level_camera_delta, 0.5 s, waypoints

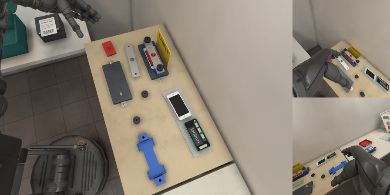R -135 392 -79, 35 60 72, 92 -8 -39, 96, tips 15 -12 123, 21 106 124, 4 106 125, -13 107 122, -28 104 102. L -171 396 404, 66 64 -39, -25 -29 -92, 96, tips 15 12 123, 21 -106 124, 4 -106 125, -13 -107 122, -28 -104 102. Camera 1525, 3 93 37, 100 -3 0

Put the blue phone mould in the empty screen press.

R501501500500500500500 L611538374520561516500
